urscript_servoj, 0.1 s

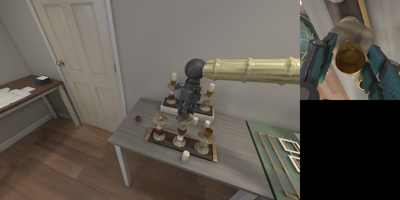R joints 119 35 71 112 -69 -80 -155, 650 -51 277, 0 0 -100, 73 -68 0, 49. Torso joints 609. Base. Camera 136 20 695, 79 19 -58, 23 -97 0
servoj([2.0709, 0.6094, 1.2361, 1.9620, -1.2086, -1.3917, -2.7101])
rq_move(144)
set_torso([0.609])
set_base([0.000, 0.000, 0.0000])

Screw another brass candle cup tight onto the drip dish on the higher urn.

servoj([2.0762, 0.6085, 1.2314, 1.9616, -1.2048, -1.3890, -2.6772])
rq_move(235)
set_base([0.000, 0.000, 0.0003])
